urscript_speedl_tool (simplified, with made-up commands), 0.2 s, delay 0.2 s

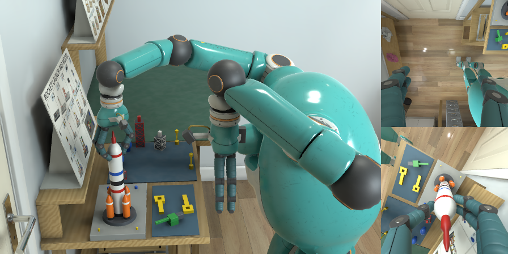R -215 699 1256, -1 100 -1, -83 -1 -56, 32, tips 0 -25 145, 12 24 146, -12 25 147. L 66 572 887, 0 100 0, -1 0 100, 126, tips 0 75 145, 12 -74 147, -12 -74 147. Base. Camera 941, 0 44 90, 100 0 0

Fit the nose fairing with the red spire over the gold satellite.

right: speedl(in_tool([0.000, 0.000, 0.002, 0.02, -0.03, 0.00]), a=5)
right: rq_move(173)
right: set_thumb([0.000, -0.017, 0.002])
right: set_index([0.000, 0.016, 0.001])
right: set_middle([0.000, 0.016, 0.001])
left: speedl(in_tool([0.000, 0.000, 0.000, 0.00, 0.00, 0.00]), a=5)
left: rq_move(0)
left: set_thumb([0.000, 0.000, 0.000])
left: set_index([0.000, 0.000, 0.000])
left: set_middle([0.000, 0.000, 0.000])
set_base([0.000, 0.000, 0.00])
